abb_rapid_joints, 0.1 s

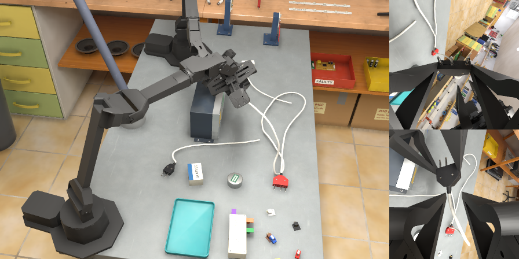R joints 52 22 64 7 59 107, 401 6 239, 27 52 -81, 76 40 51, 25. L joints 67 8 109 -86 39 38, 378 57 206, 84 -37 -38, 48 23 85, 48. Camera 597 -1066 1107, -23 68 -69, 95 31 -1
T_ROB_R: MoveAbsJ [52.2,22.3,63.7,7.2,58.9,107.2], vmax, fine, tool0;
T_ROB_R: g_MoveTo 24.5;
T_ROB_L: MoveAbsJ [66.6,7.5,108.8,-86.2,38.9,38.3], vmax, fine, tool0;
T_ROB_L: g_MoveTo 47.7;

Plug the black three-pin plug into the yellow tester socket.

T_ROB_R: MoveAbsJ [55.0,25.0,60.9,0.4,62.0,113.0], vmax, fine, tool0;
T_ROB_L: g_MoveTo 43.3;
